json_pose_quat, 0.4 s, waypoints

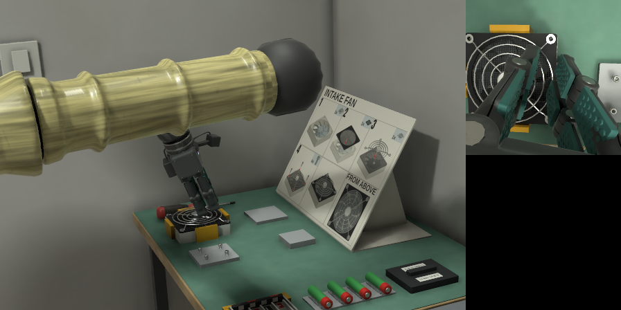R 730 145 82, 34 -2 -94, -51 -85 -16, 20. Base. Camera -109 -1119 631, 57 78 -28, 80 -60 -6
{"arm": {"position": [0.730, 0.145, 0.082], "rotation": [0.037, -0.945, 0.274, -0.172], "gripper": 0.020}, "base": [0.000, 0.000, 0.000]}

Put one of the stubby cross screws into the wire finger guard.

{"arm": {"position": [0.721, 0.118, 0.081], "rotation": [0.024, -0.859, 0.499, -0.110]}}
